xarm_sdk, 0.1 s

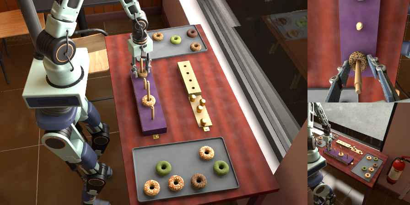R 329 173 66, -1 -1 -100, -90 -43 1, 51. Base. Camera 359 -908 1113, 2 64 -76, 100 -4 -1
arm.set_servo_cartesian([329.2, 172.8, 66.2, 179.5, -0.2, -64.5])
arm.set_gripper_position(315)
base.move(0.0, 0.0, 0.0)

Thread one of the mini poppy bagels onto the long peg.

arm.set_servo_cartesian([330.3, 176.5, 66.2, 179.5, -0.2, -64.5])
arm.set_gripper_position(408)
base.move(0.0, -0.2, 0.0)
